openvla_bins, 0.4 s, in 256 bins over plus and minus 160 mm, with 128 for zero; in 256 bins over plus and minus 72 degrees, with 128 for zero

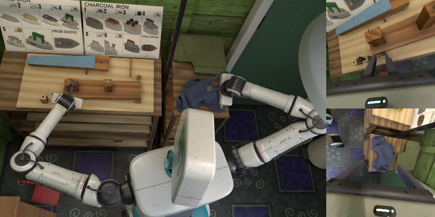R 238 -66 1329, -13 7 99, 8 -99 8, 128. L -463 -47 1436, -23 -9 97, 94 22 25, 32. Base. Camera 1425, 11 -41 -91

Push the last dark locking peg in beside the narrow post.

128 128 128 128 128 128 255 123 119 111 105 101 166 64 128 128 128
